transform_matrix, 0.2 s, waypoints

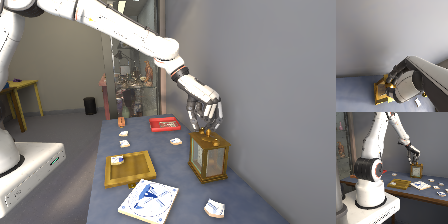R 730 158 156, -1 0 -100, 95 -33 -1, 15, tips 20 47 176, 34 82 178, 9 86 179, -14 60 80, -31 59 72. Base. Camera 627 -439 398, -4 95 -30, 100 4 -1
matrix: 0.327 0.945 -0.006 0.730 0.945 -0.327 -0.001 0.158 -0.003 -0.005 -1.000 0.156; gripper: 0.015; thumb: 0.020 0.047 0.176; index: 0.034 0.082 0.178; middle: 0.009 0.086 0.179; ring: -0.014 0.060 0.080; little: -0.031 0.059 0.072
base: 0.000 0.000 0.000

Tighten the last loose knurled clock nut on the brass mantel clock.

matrix: 0.003 1.000 -0.006 0.729 1.000 -0.003 0.001 0.157 0.001 -0.006 -1.000 0.158; gripper: 0.027; thumb: 0.021 0.043 0.176; index: 0.034 0.090 0.178; middle: 0.009 0.090 0.178; ring: -0.014 0.059 0.084; little: -0.030 0.056 0.077
base: -0.001 0.000 0.000
